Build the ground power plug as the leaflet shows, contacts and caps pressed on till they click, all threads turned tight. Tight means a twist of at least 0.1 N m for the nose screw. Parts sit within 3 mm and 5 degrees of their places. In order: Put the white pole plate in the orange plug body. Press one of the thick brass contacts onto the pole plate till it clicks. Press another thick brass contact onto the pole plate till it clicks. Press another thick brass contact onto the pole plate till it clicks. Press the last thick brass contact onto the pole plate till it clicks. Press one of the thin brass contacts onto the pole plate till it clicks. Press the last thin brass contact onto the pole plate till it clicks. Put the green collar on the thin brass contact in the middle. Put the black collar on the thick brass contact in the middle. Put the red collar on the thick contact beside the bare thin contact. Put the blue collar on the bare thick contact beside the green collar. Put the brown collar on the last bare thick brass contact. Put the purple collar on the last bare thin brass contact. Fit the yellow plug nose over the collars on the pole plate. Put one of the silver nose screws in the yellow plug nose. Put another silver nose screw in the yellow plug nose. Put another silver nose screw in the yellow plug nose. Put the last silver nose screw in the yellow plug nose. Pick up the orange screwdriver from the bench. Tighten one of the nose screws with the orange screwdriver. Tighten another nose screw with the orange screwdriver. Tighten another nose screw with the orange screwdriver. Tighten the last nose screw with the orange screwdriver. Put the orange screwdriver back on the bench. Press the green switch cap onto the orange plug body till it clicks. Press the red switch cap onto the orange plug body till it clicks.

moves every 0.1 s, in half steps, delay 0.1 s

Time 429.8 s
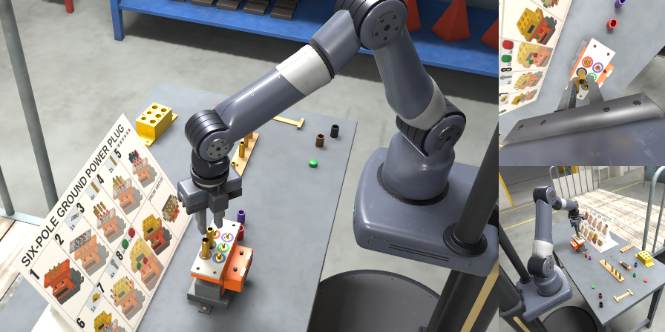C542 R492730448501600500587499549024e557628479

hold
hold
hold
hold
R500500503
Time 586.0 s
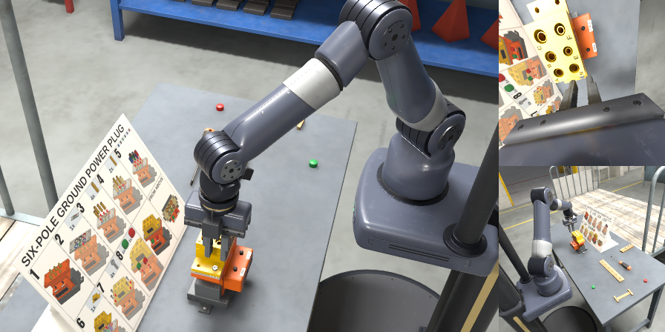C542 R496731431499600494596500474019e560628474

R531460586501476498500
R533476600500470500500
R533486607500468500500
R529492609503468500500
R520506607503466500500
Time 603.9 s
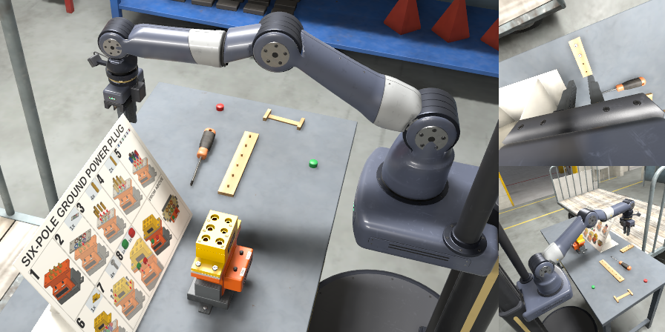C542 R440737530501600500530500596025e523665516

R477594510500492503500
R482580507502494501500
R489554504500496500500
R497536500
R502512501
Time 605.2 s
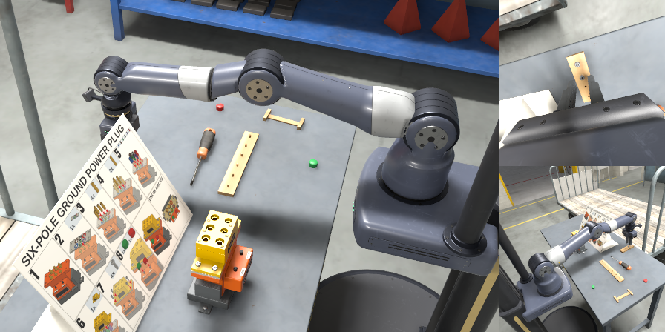C542 R434760532501600500524500597025e517688518

R504526501
R503528500
R503522500500498503500
R503512500
R503502500500500500500
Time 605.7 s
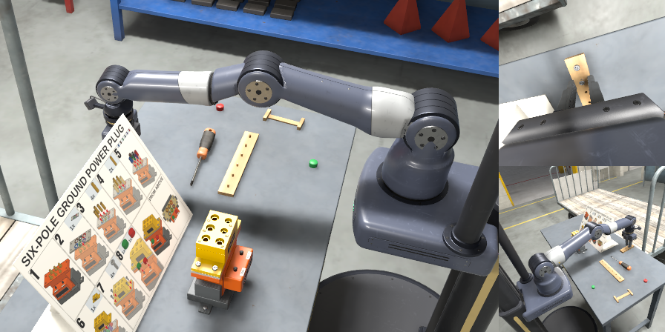C542 R435766532500600500523500597025e516689518

R502498501
R502498501500500500482
hold
hold
hold
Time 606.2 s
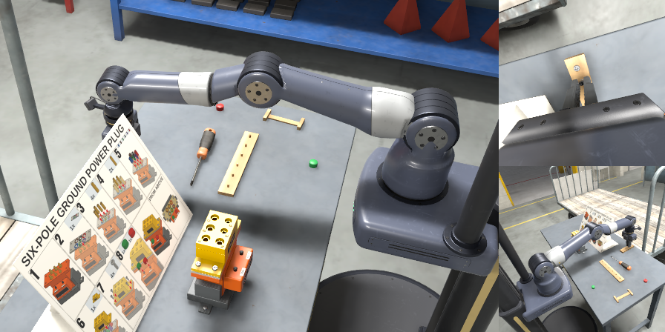C542 R435766532500600500523500597011e516689518

hold
R503498500500500500497
R503498500500500500497
R503498500500500500497
R502498501500500500497
R502498501500500500497
R503498502500500500497
R504498501500500500497
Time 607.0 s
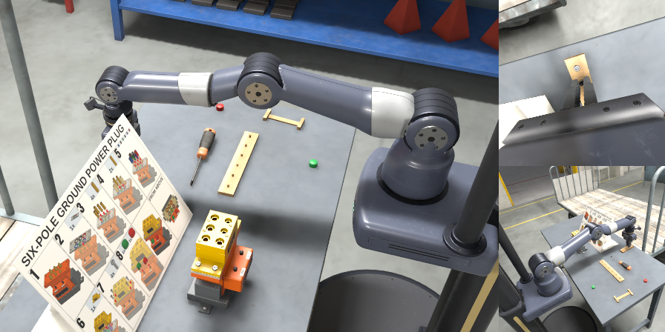C542 R435766532501600500523500597010e516690518

R503498500500500500497
R503498500500500500497
R502498501500500500497
R502498501
R503500500499500502497
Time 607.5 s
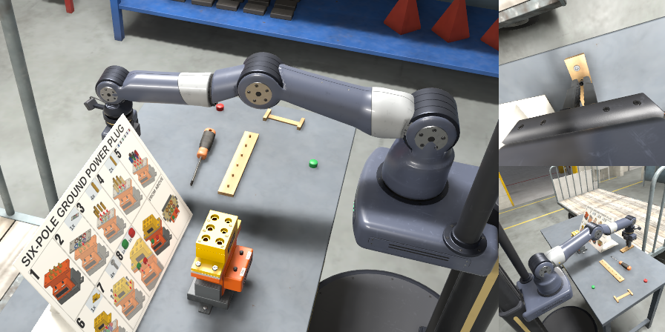C542 R435766532501600500523500597010e516690518

R503492500499500502497
R502484501500500500497
R502468501
R507454500
R520440500500494500500
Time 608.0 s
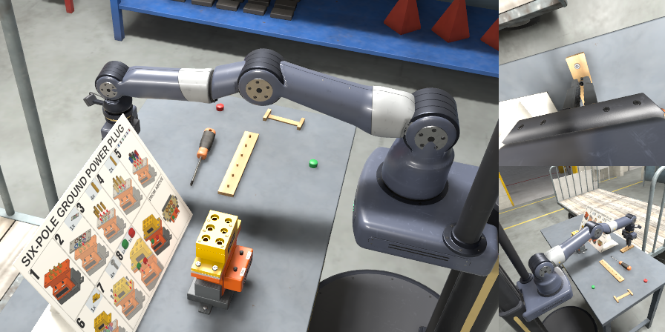C542 R435761532500600500523500597010e517688518

R540436500500486500500
R560430497500480500500
R571424496500478500500
R574422495500476500500
R576420492498474499500
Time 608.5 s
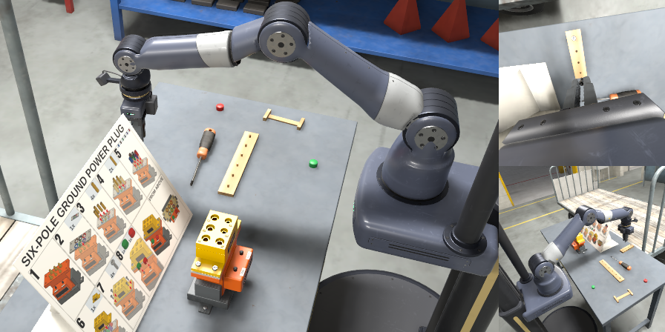C542 R448743531500600500508500600010e526660517

R574424488500474497500
R576434485501472498497
R580456477500468500500
R582480471498466499500
R581498466500464497500
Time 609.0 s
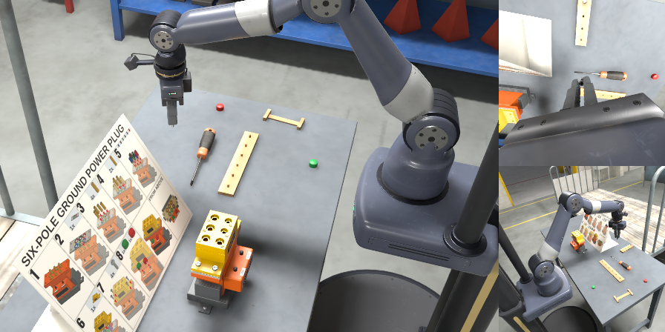C542 R469727526500600500480500598010e544635513

R576504462501464498500
R571502456500464500500
R564502451500464500500
R559504444500464500500
R554504438498464499500
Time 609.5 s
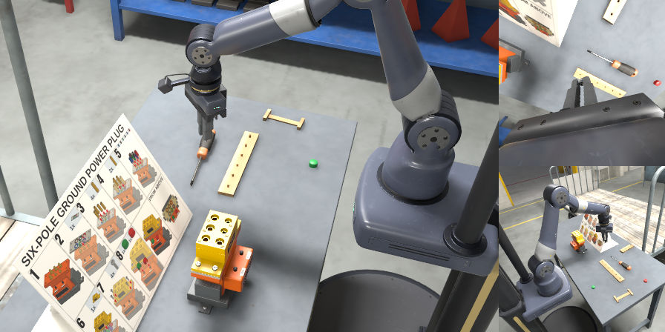C542 R487728513500600500448500585010e558624507

R550502433498464499500
R546502429500464500497
R539502424500464500500
R534504418498464499500
R528504413498464499500
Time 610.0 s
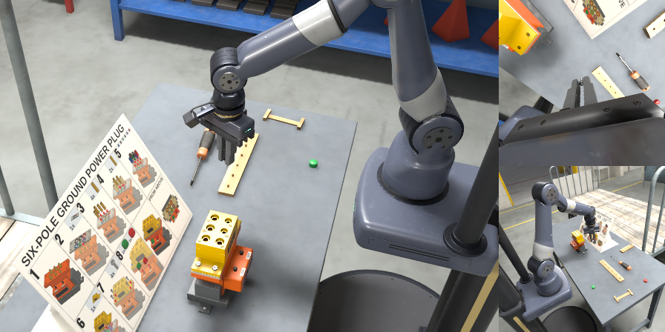C542 R498729496500600501424500565010e566619500

R524504408498464499500
R518502409500466500500
R512502411499468502500
R508504423497474500500
R504508441498480499500
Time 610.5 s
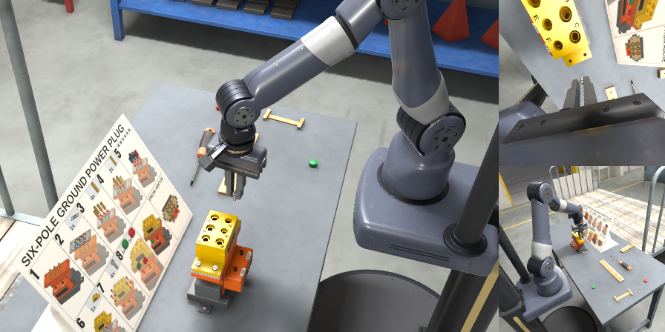C542 R504730469500600500406500535010e568620491

R503512462500486500500
R503518482
R502516497
R502508501
hold
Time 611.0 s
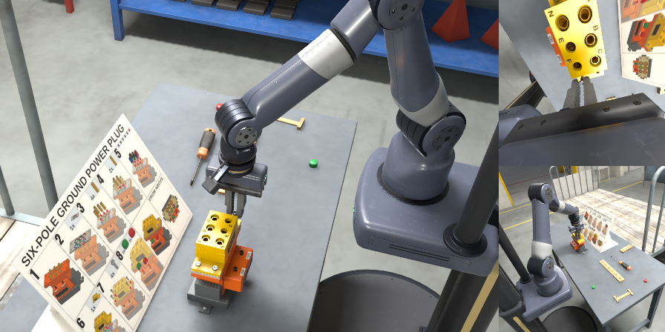C542 R504734461500600500404500527010e565622486

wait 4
R500506503
R500512503
R500514503
R500510503
R502506501
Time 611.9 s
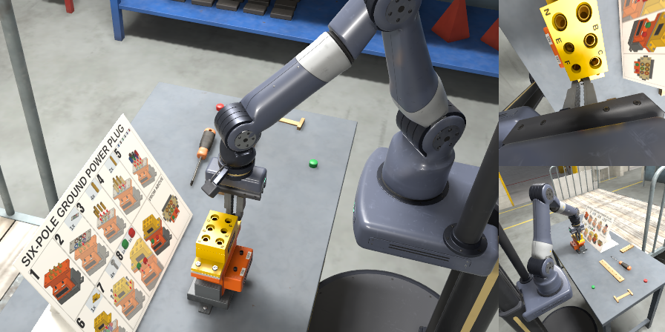C542 R504736461500600500404500527010e564623486

hold
R502498501500500500497
R502498501498500499497
hold
R500498503499500502497
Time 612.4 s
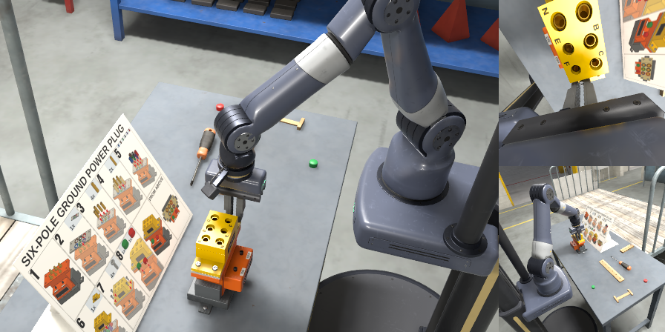C542 R504737461501600500404501527010e563623485

hold
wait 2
R502500501
R503500500
R503502500
R502504501
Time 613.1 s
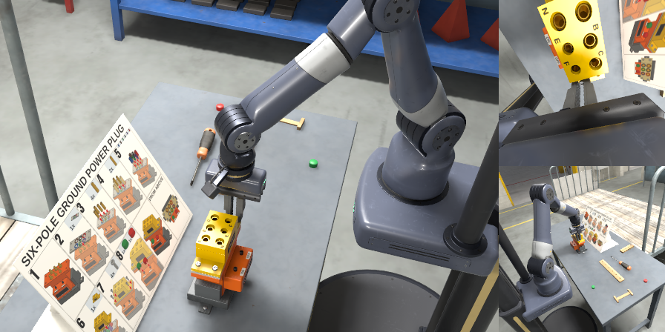C542 R504737461500600500404500527010e563623486

R502504501
R502504501
hold
hold
hold
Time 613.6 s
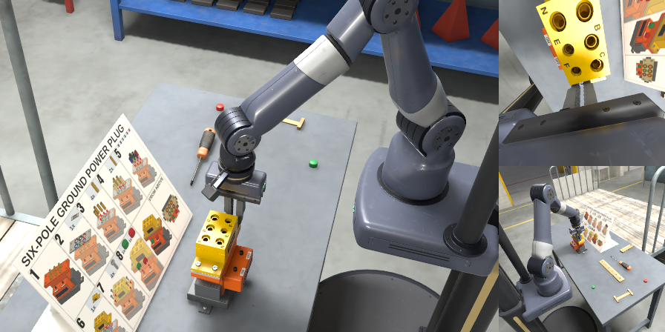C542 R504738461500600500404500527010e562623485

hold
R500500503
R502504504
R502506504
R502504501
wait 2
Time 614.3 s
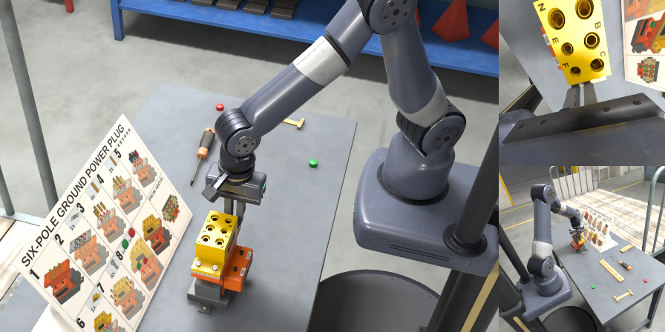C542 R504739461500600500404500527010e562623485

R502500501500500500510
R502500501500500500508
hold
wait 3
R500486503
R500474503500500500507
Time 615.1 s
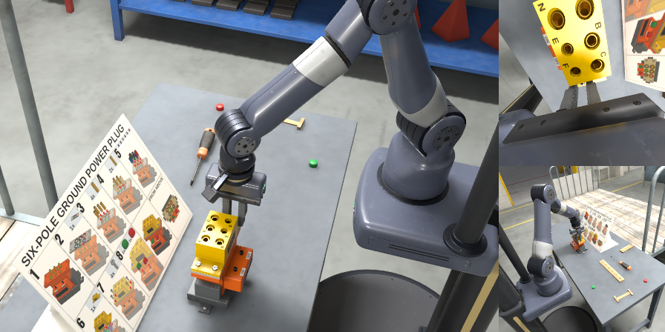C542 R504739461500600500404501527018e562624485

R500470513500504500500
R500474527500508500500
R496484552499516502500
R491496576497524500500
R484502591497530500500
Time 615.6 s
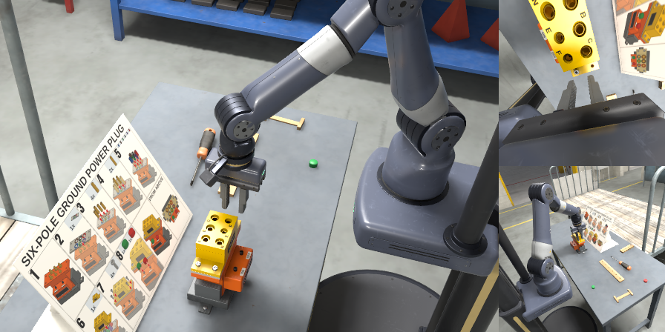C542 R503733467500600499406500533025e565621489

R480504597497534500500
R474504598498536503500
R471504596498536503500
R467504588499536502500
R460504583499536502500
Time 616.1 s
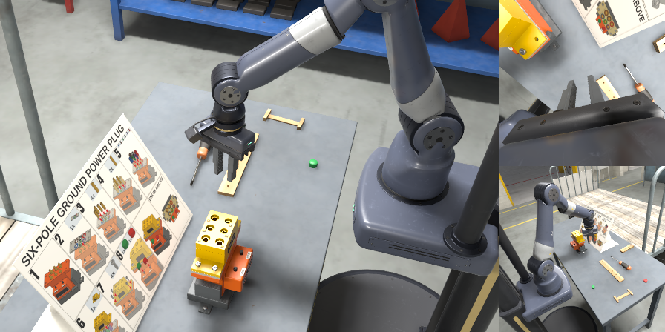C542 R497735493498600496421501561025e563621500

R454504575499536502500
R447502570498536503500
R444504565499536504500
R442504561500536503500
R436504555500536503500
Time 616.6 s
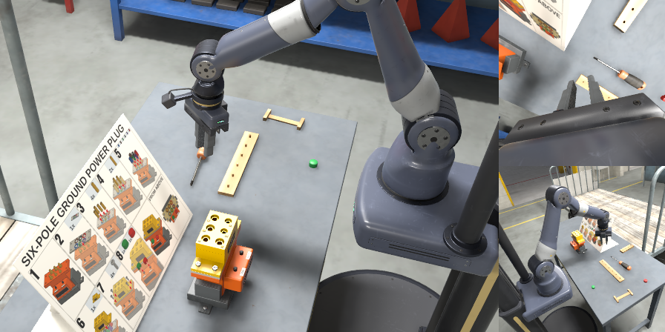C542 R484736513495600496446501584025e554626508

R430504550499536504500
R426506545499536504500
R421512538499536504500
R415528534499536504500
R411542528499534504500
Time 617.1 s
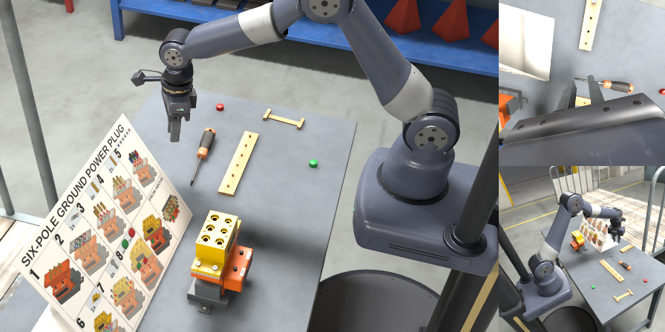C542 R467738526492600497475501597025e542637514

R410546523500534503500
R410546517500534503500
R410544510501530506500
R415538506501528506500
R430534503500522503500
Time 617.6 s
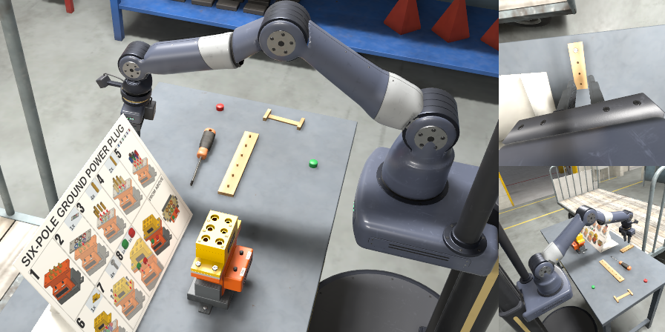C542 R442749532489599500507501600025e524663518

R449532502500516503500
R472526501500510503500
R489522502
R499512502
hold
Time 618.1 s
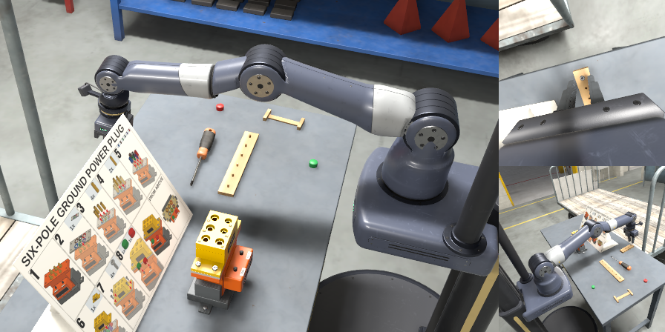C542 R427759533488599503523500597025e517686518

hold
hold
hold
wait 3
R503512500
R503524500
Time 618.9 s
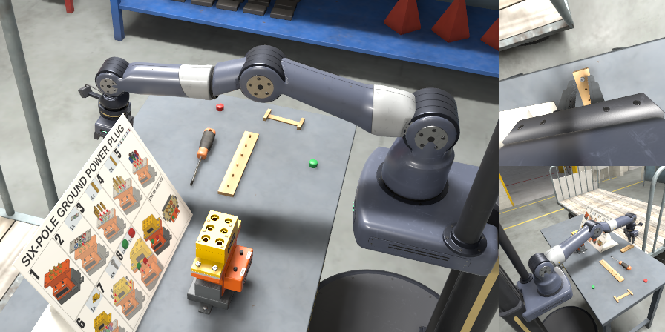C542 R427760533487599503523500597025e517686518

R503528500
R503522500
R503512500
hold
hold
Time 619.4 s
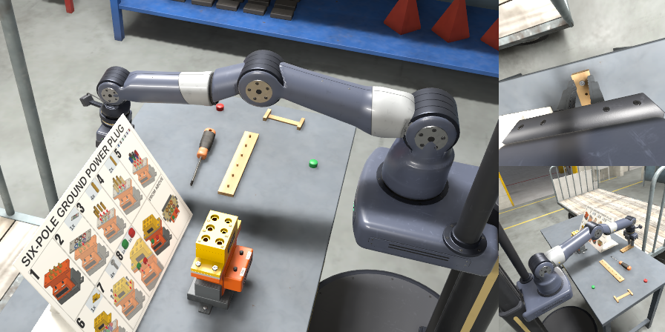C542 R427766533487599503523500597025e516689518

R502498501500500500482
hold
hold
R504498501
hold
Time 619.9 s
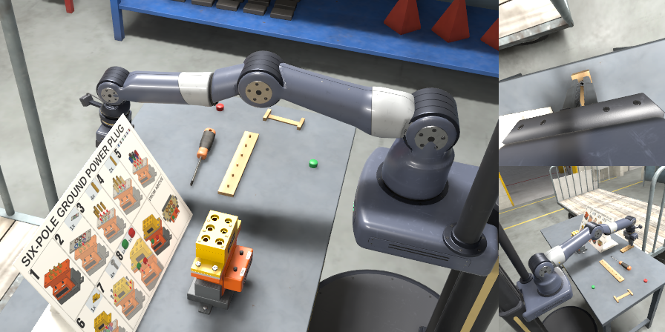C542 R427766533487599503523500597010e516689518

hold
R502498501500500500497
R502498501500500500497
R503498500500500500497
R503498500500500500497
R503498500500500500497
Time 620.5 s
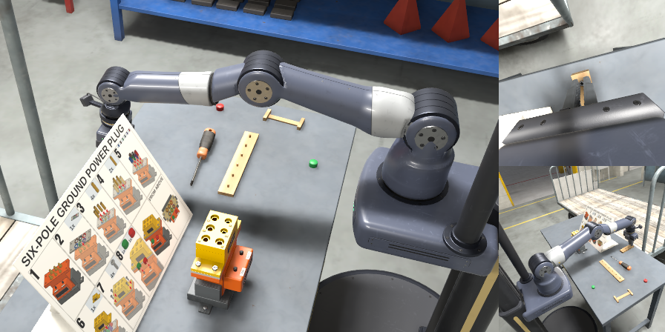C542 R427766533487599503523500597010e516689518

R502498501500500500497
R502498501500500503497
R502498501500500503497
R503498500500500500500
hold
hold
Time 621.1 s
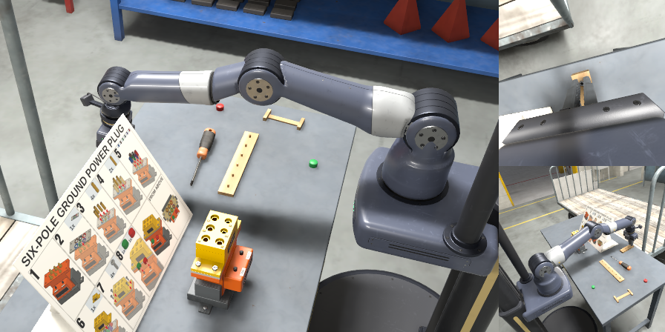C542 R427766533487599503523500597010e517688518

R502488501
R503476502
R504460501500500500497
R512452501500498500497
R530456500500490500497
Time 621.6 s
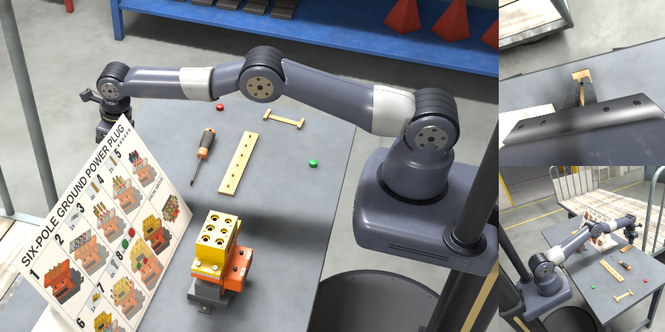C542 R428761533487599503523500597010e517685518

R556464499500482500497
R579466494500474500497
R597462490500466500497
R601460485500464500497
R599460481498464499500
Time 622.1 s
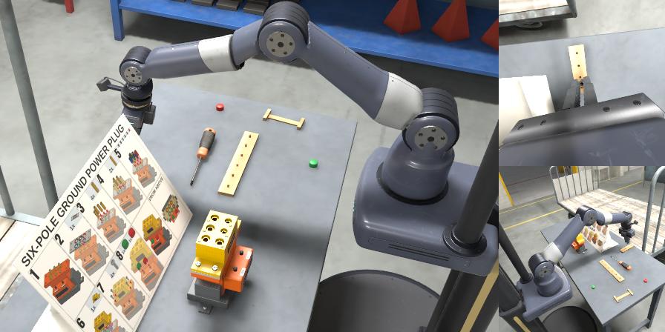C542 R441752532486599501507500600010e527657517

R594462475500462497500
R590464470500462497497
R582472461498464499500
R575480456500462500500
R572484451500462500500
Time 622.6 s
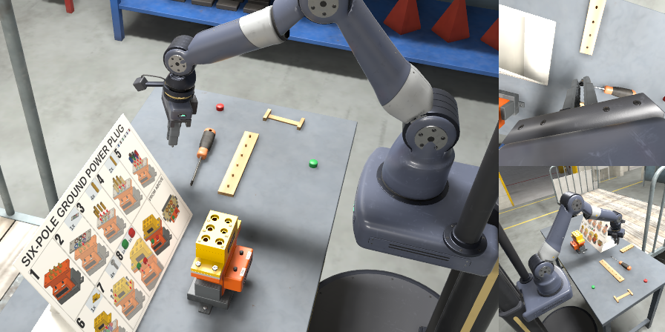C542 R468741524487599495469500595010e544635514

R565484446498462499500
R559486442500464497500
R555486436501464498500
R550484430500462500500
R544484425498462499500
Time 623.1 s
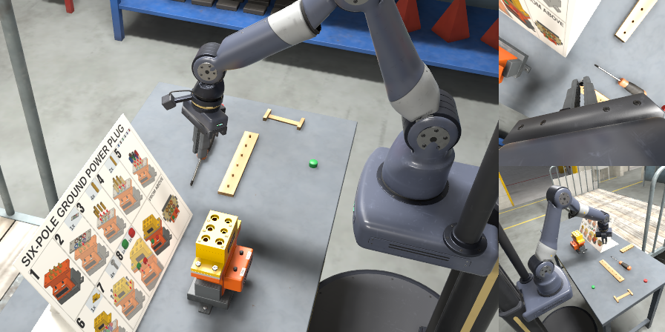C542 R484737508489599492438500578010e556625507

R537484420498464499500
R532484417500464500497
R528484409500462500500
R522486407498464499500
R514486408497466500500
